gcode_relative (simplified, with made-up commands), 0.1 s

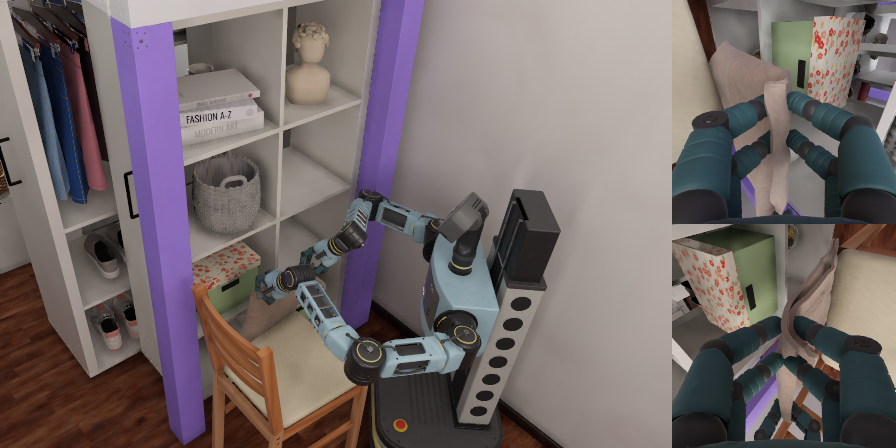R 497 -138 694, 60 -16 -78, -59 58 -56, 3, tips 18 -7 130, 19 12 130, -19 7 132, -19 -8 132. L 619 -17 695, 49 -48 -73, 51 -52 68, 1, tips 20 8 128, 19 -9 130, -19 -9 129, -19 8 130. Camera 480 1270 1955, -3 -79 -61, -100 -2 9

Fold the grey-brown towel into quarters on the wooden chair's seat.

T1 G91 G1 X-12.1 Y12.5 Z-8.4 A0.0 B0.0 C0.0 S0.0
T1 M100 (thumb) 0.0 2.5 -1.5
T1 M100 (index) 0.0 -3.0 -2.0
T1 M100 (middle) 0.0 -3.5 -2.5
T1 M100 (ring) 0.0 3.0 -2.5
T2 G91 G1 X-12.3 Y12.7 Z-8.1 A1.1 B1.1 C0.2 S0.0
